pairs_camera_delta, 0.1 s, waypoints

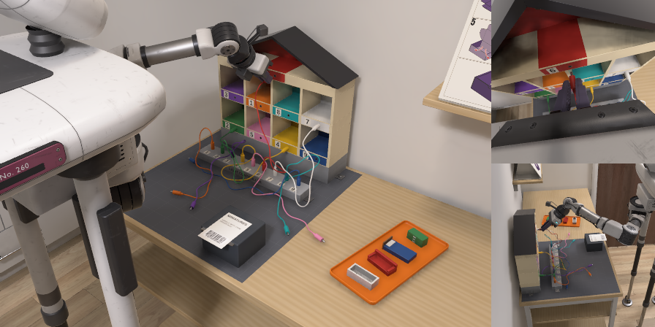R 56 -242 1431, 47 29 83, 77 33 -55, 11. Base. Camera 865, -2 -85 -53

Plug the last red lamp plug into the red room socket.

position x=+5 y=-3 z=+5 rotation rx=+0.1 ry=+0.0 rz=-0.3 grip=-11 | base forward=+0 left=+0 turn_left=+0.0
